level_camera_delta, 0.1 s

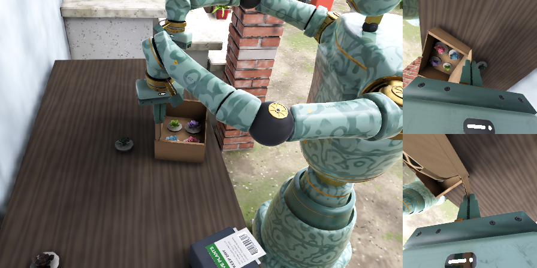R -61 526 994, -6 99 -13, -93 -1 38, 3. L -74 526 686, -4 99 13, -95 0 -31, 1. Base. Camera 721, 5 64 77, 100 -8 0

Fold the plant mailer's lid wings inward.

R500500500500500500503 L500500500500500500499 B500500500
